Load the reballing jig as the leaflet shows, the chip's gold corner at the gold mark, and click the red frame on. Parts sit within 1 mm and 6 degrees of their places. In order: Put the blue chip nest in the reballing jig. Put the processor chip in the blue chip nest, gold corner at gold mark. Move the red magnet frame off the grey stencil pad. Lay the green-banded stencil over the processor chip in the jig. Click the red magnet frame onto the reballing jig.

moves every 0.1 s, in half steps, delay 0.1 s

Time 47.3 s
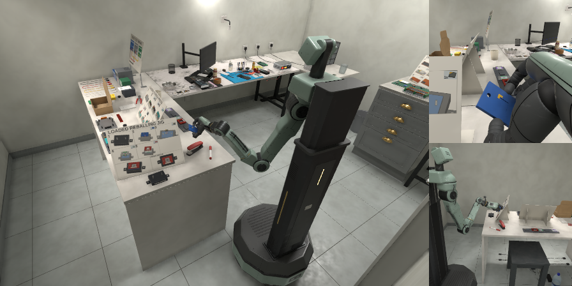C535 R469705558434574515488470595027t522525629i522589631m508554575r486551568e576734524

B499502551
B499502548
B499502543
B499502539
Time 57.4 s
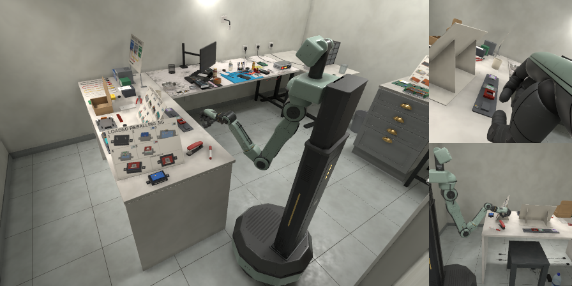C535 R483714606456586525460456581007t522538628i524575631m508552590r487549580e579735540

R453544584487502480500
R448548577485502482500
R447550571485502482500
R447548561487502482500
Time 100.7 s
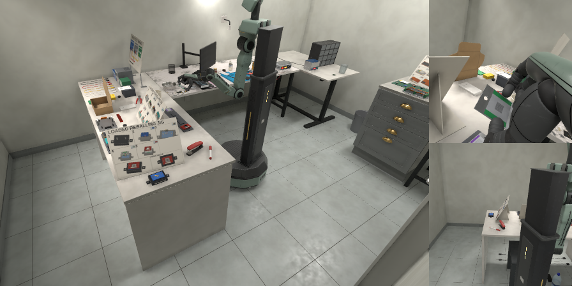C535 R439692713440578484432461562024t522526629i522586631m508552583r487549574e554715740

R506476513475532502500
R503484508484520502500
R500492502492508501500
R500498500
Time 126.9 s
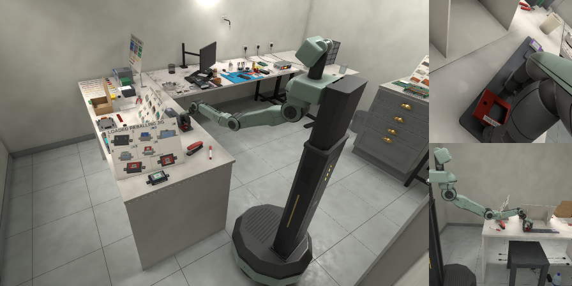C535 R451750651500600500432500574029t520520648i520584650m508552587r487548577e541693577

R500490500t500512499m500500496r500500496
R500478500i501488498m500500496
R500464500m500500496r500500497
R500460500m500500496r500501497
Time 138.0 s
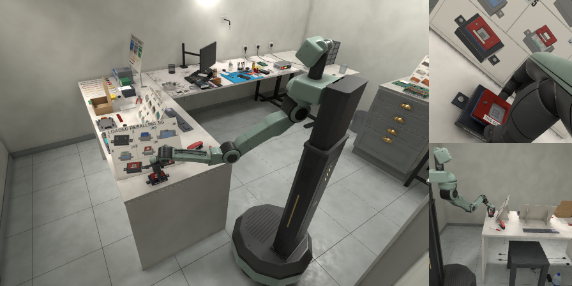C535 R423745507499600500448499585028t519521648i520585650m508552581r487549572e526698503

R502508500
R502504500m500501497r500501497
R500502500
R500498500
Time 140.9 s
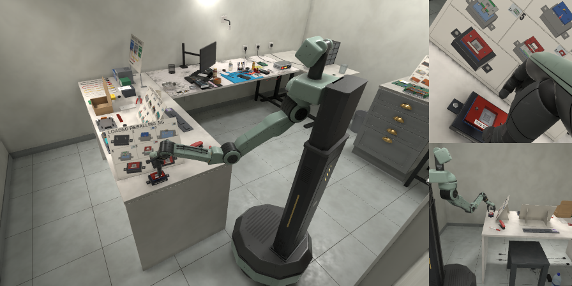C535 R424734507493600499445497584036t520518649i519594650m508553589r487548579e530704504

R524460502500488530500
R528462502499488532500
R530460502501488533500
R530460502503486535500
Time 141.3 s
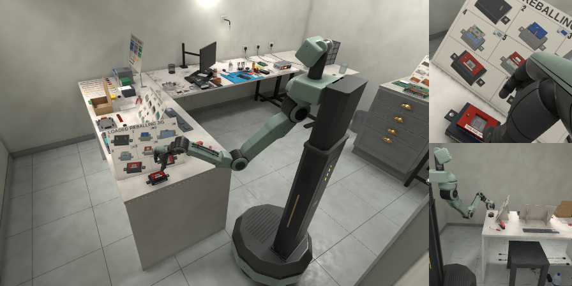C535 R429725508470595497440483578036t520518649i519594650m508553589r487548580e544717506

R528460504505486535500
R528460504505488535500
R528460502503488535500
R526464502505490533500
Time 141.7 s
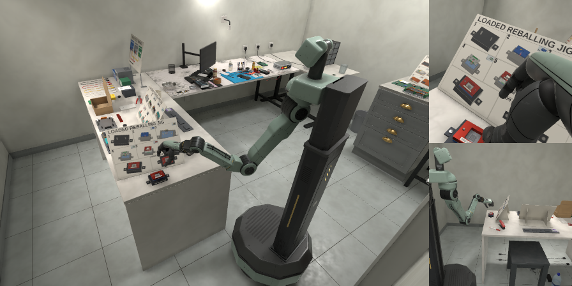C535 R434715508446584496439465571036t520518649i519594650m508553589r487548580e558727509

R522470503506492529500
R518478503503492523500
R512484502502494514500
R504492501501498508500
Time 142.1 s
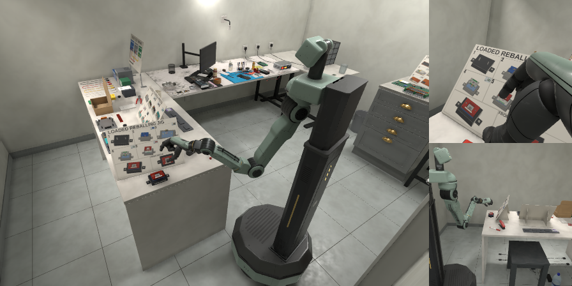C535 R438708509431573494443451566036t520518649i519594650m508553589r487548580e567732512

hold
hold
hold
hold
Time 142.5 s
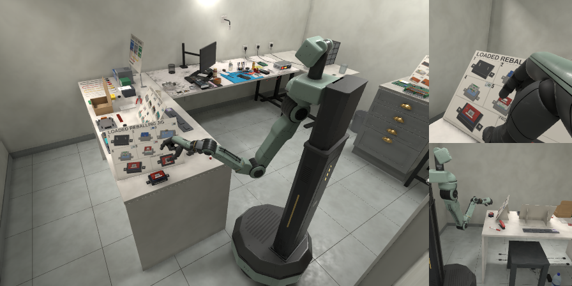C535 R438707508430571494444450566036t520518649i519594650m508553589r487548580e567732512

hold
hold
hold
hold
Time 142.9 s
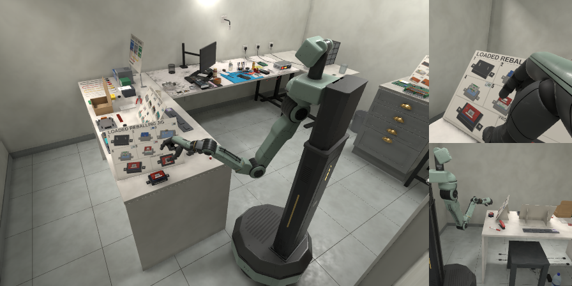C535 R438707508430571494444450566036t520518649i519594650m508553589r487548580e567732512

hold
hold
hold
hold
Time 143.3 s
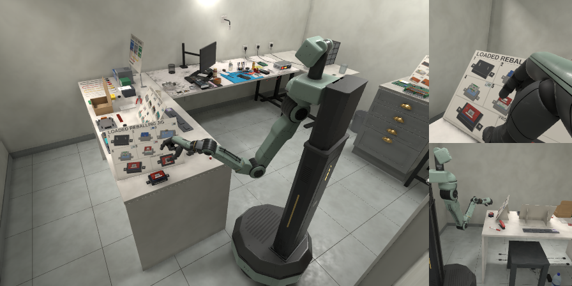C535 R438707508430571494444450566036t520518649i519594650m508553589r487548580e567732512

done
